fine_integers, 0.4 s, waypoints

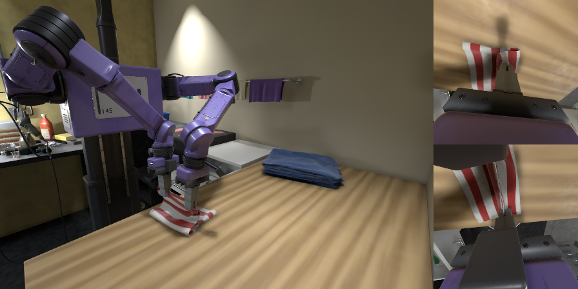R 360 18 901, 14 -9 -99, 11 -99 11, 3. L 479 31 901, -5 -11 -99, 11 -99 10, 3. Base. Camera 900 -298 1230, -67 70 -26, 72 69 1
36037,1774,90112,30263,1811,2001,274,47877,3051,90088,30288,1609,-833,291,0,0,0

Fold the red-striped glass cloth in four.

35439,6664,87053,29536,1814,1999,0,47312,7928,87023,29462,1515,-685,451,-13,0,-2
